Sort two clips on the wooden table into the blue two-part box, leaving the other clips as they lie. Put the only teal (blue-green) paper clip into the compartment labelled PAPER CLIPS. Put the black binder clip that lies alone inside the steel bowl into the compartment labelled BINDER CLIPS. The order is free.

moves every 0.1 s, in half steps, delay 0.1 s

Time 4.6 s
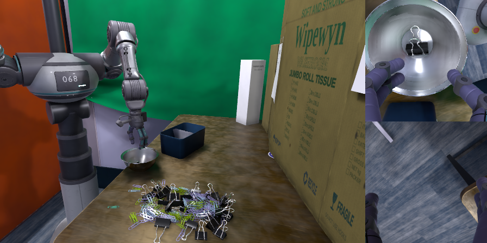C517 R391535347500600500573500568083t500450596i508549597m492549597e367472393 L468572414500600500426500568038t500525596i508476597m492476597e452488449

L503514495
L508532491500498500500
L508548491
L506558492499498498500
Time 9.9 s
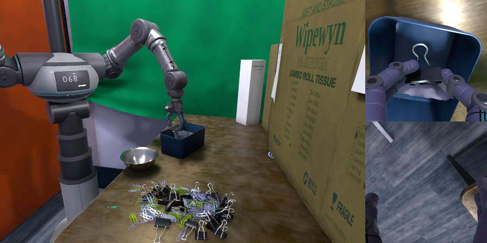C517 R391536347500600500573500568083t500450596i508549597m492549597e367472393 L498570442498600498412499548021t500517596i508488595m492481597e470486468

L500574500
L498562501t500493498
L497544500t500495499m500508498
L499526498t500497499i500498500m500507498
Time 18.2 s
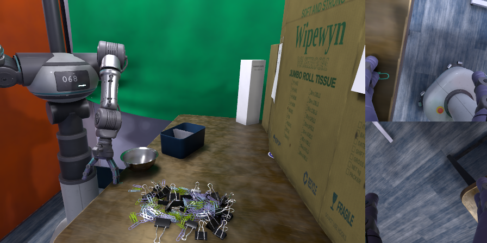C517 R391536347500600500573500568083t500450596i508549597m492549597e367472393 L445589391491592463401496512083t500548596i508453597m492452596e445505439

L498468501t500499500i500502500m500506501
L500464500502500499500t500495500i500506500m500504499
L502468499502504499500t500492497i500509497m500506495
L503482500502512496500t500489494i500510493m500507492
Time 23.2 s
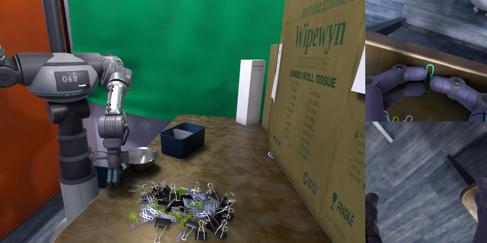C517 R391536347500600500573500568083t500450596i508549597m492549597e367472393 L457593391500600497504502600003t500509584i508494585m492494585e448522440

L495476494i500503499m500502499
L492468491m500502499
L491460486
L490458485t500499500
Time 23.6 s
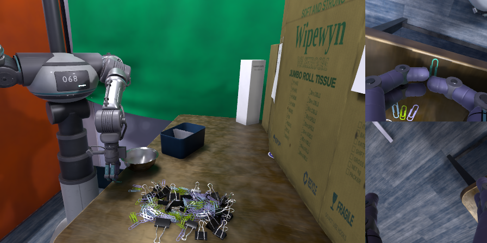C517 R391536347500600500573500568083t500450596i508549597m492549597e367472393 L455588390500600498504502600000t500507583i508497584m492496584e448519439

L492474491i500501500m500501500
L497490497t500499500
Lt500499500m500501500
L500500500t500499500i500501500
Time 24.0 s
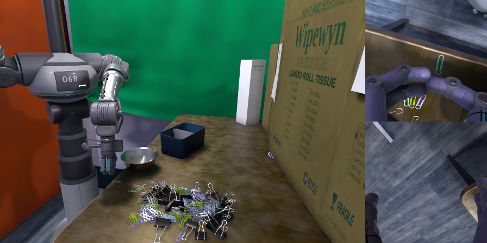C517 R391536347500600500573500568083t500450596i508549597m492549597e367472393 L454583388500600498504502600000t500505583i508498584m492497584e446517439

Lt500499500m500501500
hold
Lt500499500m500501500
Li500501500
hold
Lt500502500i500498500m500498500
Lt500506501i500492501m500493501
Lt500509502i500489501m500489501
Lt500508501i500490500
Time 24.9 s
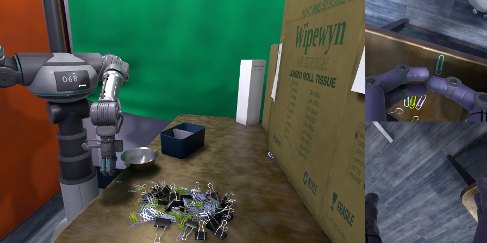C517 R391536347500600500573500568083t500450596i508549597m492549597e367472393 L454583388500600498504502600002t500508583i508495585m492495584e446517439

hold
hold
hold
hold
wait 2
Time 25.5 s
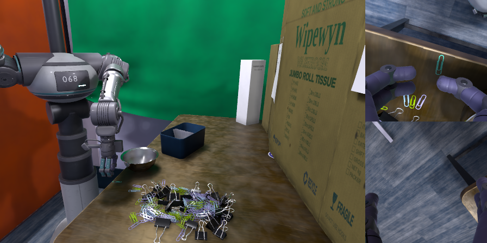C517 R391536347500600500573500568083t500450596i508549597m492549597e367472393 L454583388500600498504502600016t500514584i508487585m492487585e446517439

hold
L502516509
L504534515
L510540518
L510538518
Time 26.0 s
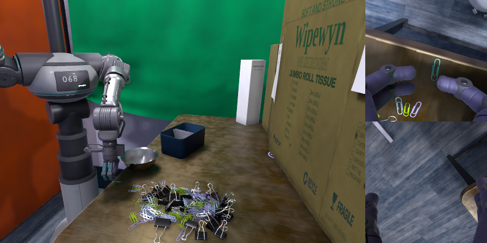C517 R391536347500600500573500568083t500450596i508549597m492549597e367472393 L455588390500600498504502600016t500514584i508487585m492487585e447518439

L507528512
L505518506
hold
L498502501500502500500
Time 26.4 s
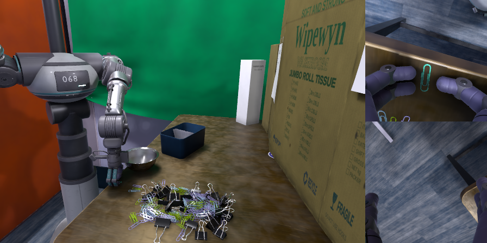C517 R391535347500600500573500568083t500450596i508549597m492549597e367472393 L457593392500600497504503600016t500514583i508487584m492487585e448521440

hold
L500502500
hold
Lm500499501
Lt500499501i500501500m500501500
Lt500495501i500504500m500505500
hold
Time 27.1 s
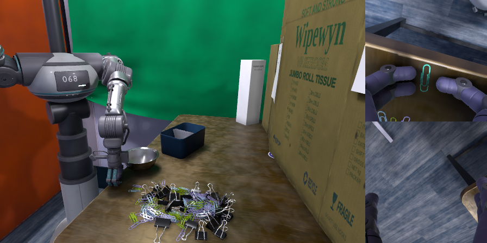C517 R391536347500600500573500568083t500450596i508549597m492549597e367472393 L456593392500600497504503600015t500514583i508487584m492487584e448521440

Li500504501
Lt500498501i500504501m500504501
Lt500498501i500504501m500504501
Lt500498501i500505501m500504501
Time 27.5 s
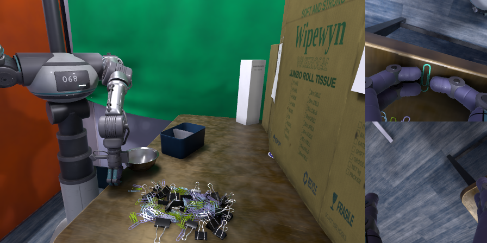C517 R391536347500600500573500568083t500450596i508549597m492549597e367472393 L457593392500600497504503600006t500509583i508491584m492492584e448521440

Lt500497500i500505500m500505500
Lt500501500i500501500m500501500
Lt500499498i500502498m500502498
hold
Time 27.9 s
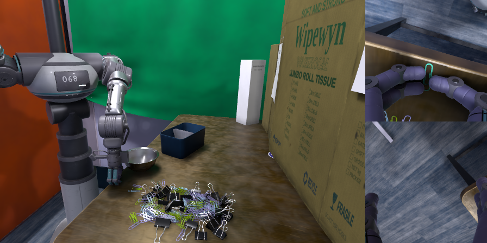C517 R391536347500600500573500568083t500450596i508549597m492549597e367472393 L457593392500600497504503600003t500508584i508494585m492494585e448521440

Lt500497499i500502499m500502499
hold
hold
L498498501
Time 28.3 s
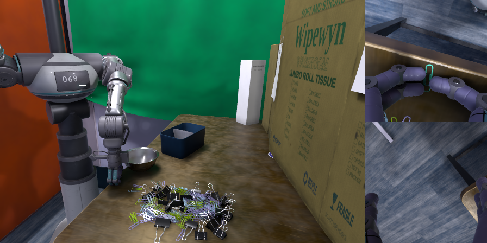C517 R391536347500600500573500568083t500450596i508549597m492549597e367472393 L457593392500600497504503600003t500508583i508494584m492494584e448521440

L497494500
L497488497
L495484494
L491476489
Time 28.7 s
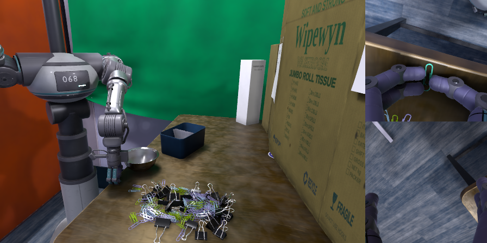C517 R391536347500600500573500568083t500450596i508549597m492549597e367472393 L456592392500600497504503600003t500508584i508494585m492494585e448520440

L489466483
L488462482
L487466485
L494480492
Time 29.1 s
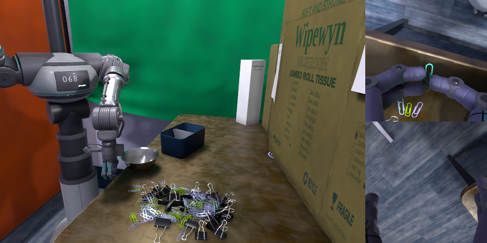C517 R391536347500600500573500568083t500450596i508549597m492549597e367472393 L454586388500600498505502600003t500508584i508494585m492494585e446518439

L499494498
hold
L500500500
hold
L501498502
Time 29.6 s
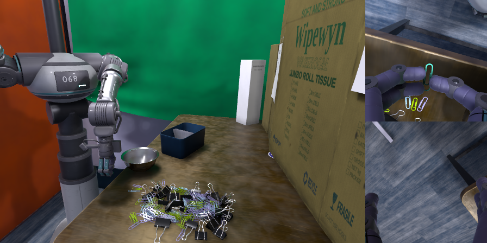C517 R391536347500600500573500568083t500450596i508549597m492549597e367472393 L453583387500600498504502600003t500508584i508494585m492494585e446517438

L506488516500496500500
L512478534500490500500
L523464556500486500500t500498498
L530456574501484502500i500501500
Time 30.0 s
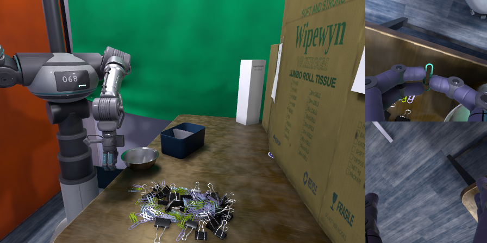C517 R391536347500600500573500568083t500450596i508549597m492549597e367472393 L455580392500600498500502600003t500508584i508494585m492494585e448510440

L532456585501480502500
L531464591501478502500m500501500
L534474594501478502500
L535484596501478502500
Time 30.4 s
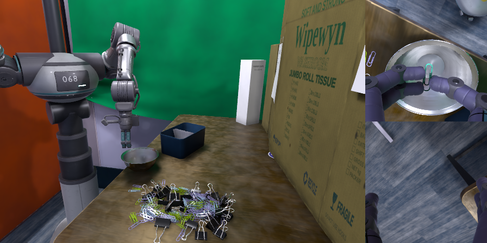C517 R391536347500600500573500568083t500450596i508549597m492549597e367472393 L463571411500600498484502599003t500508584i508494585m492494585e455491449

L536492597501478502500m500502499
L536498597503478503500i500502499
L538500596503478503500
L538500596503478500500
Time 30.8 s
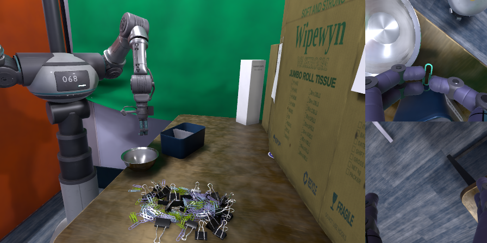C517 R391536347500600500573500568083t500450596i508549597m492549597e367472393 L471570432498600498468501595003t500508583i508494585m492494585e461482461

L539500595502476499500
L545500590501476502500
L564500571501476502500
L582500552503474500500e539518556
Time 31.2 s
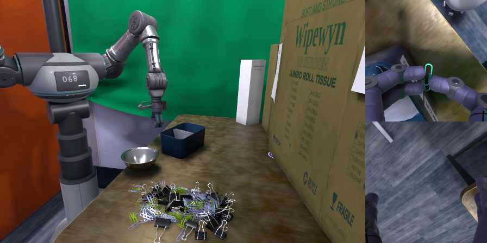C517 R391536347500600500573500568083t500450596i508549597m492549597e367472393 L481570452498600499451500587003t500508583i508494585m492494585e466478474

L594498532503474500500
L598500518503476500500
L593508509501480502500
L582520505500482500500
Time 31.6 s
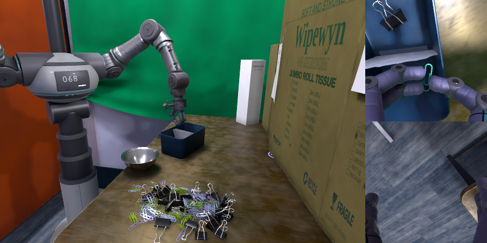C517 R391536347500600500573500568083t500450596i508549597m492549597e367472393 L501570458497600500436498577003t500508583i508494585m492494585e475484483

L552542504t500499500i500502498
L520562502500496500500
L504568499
L500562500
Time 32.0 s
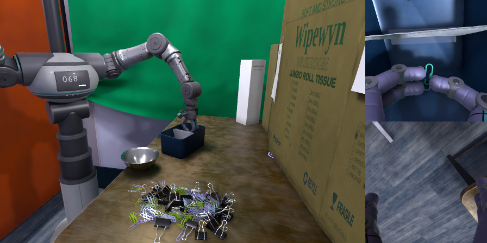C517 R391536347500600500573500568083t500450596i508549597m492549597e367472393 L510581459497600500430498572003t500508584i508494585m492494585e481496482

L500546500i500501500
L500530500
L497516500
hold
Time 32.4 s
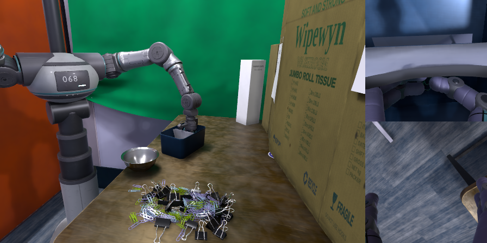C517 R391536347500600500573500568083t500450596i508549597m492549597e367472393 L511590459497600500431498572002t500508584i508495584m492494585e482505480

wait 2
Lm500501499
Lt500500499m500501500
Lt500501500i500499500m500499500
hold
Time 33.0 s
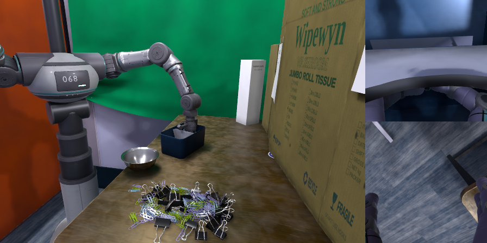C517 R391536347500600500573500568083t500450596i508549597m492549597e367472393 L510590458497600500431498572002t500508584i508495584m492494585e482505480

Lt500502500i500498500m500498500
Lt500505500i500493500m500494499
Lt500504500
Li500495501m500496500
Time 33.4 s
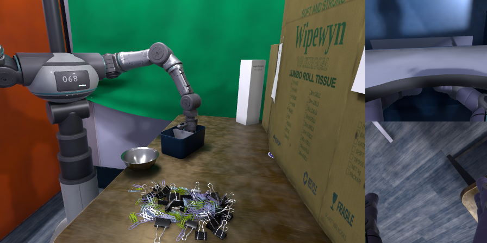C517 R391536347500600500573500568083t500450596i508549597m492549597e367472393 L510590458497600500431498572008t500511584i508492584m492491585e482505480

hold
hold
L500490500
L502476499
L502454499
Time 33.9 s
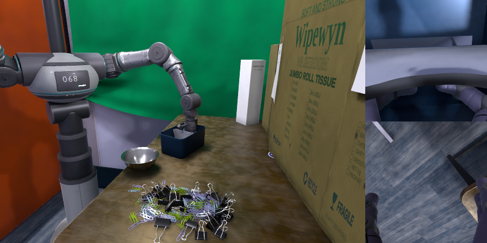C517 R391536347500600500573500568083t500450596i508549597m492549597e367472393 L510589458497600500431498572013t500513584i508489585m492488585e482504480

L500432500
L498416501t500503500i500496500m500497500
L498410501t500506500i500493500m500493500
L500420500t500509501i500490500m500490500
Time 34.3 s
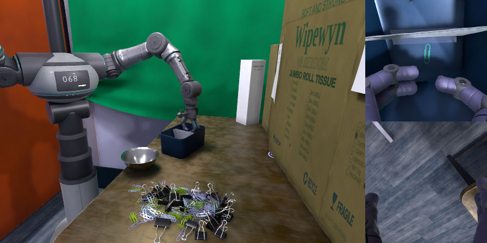C517 R391536347500600500573500568083t500450596i508549597m492549597e367472393 L511576458497600500431498572014t500513584i508488585m492488585e480494483

L501440502t500511501i500488500m500488500
L500464500t500510501i500490500m500490500
L498486501
hold
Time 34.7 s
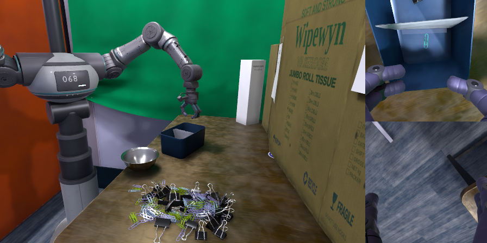C517 R391536347500600500573500568083t500450596i508549597m492549597e367472393 L511562458497600500431498572036t500524585i508477585m492477585e476486485

L500500500t500502500
hold
Lt500500499i500499500
hold
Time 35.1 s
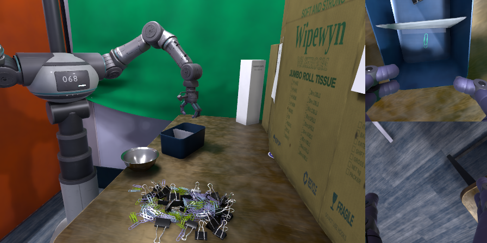C517 R391536347500600500573500568083t500450596i508549597m492549597e367472393 L510562458497600500431498572043t500528585i508474585m492473585e476486486

hold
hold
hold
hold
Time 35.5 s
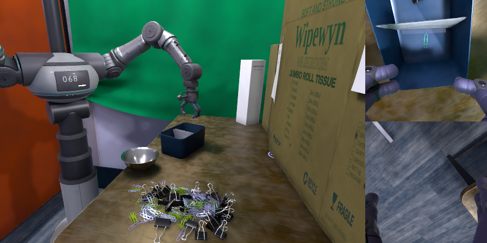C517 R391536347500600500573500568083t500450596i508549597m492549597e367472393 L510562458497600500431498572043t500528584i508473585m492473585e476486486

done
